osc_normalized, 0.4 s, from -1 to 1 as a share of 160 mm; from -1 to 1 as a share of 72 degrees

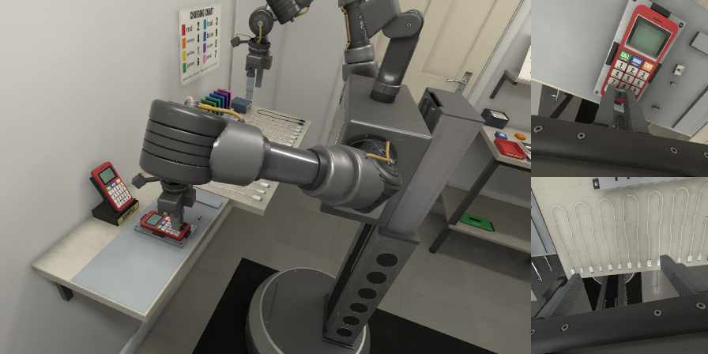R 422 -178 277, 0 0 -100, 0 -100 0, 110. L 484 274 52, 0 0 -100, 9 -100 0, 14. Base. Camera 208 790 645, 10 -80 -59, -97 -22 14

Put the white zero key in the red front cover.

[0.000, 0.000, 0.000, 0.000, 0.000, 0.000, -1.00, -0.036, -0.018, -0.034, 0.002, 0.001, -0.114, 0.79, 0.000, 0.000, 0.000]
